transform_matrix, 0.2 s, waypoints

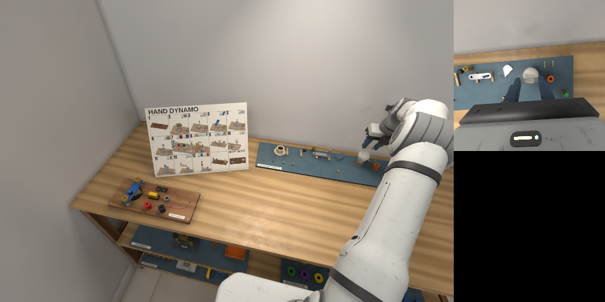R 763 -284 126, 26 0 -97, 1 -100 0, 37. Base. Camera 3 169 730, 69 16 -71, 23 -97 0
matrix: 0.967 0.006 0.256 0.763 0.006 -1.000 0.001 -0.284 0.256 0.001 -0.967 0.126; gripper: 0.037
base: 0.000 0.000 0.000

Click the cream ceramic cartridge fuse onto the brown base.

matrix: 0.971 0.006 0.238 0.740 0.006 -1.000 0.004 -0.229 0.238 -0.002 -0.971 0.127; gripper: 0.027
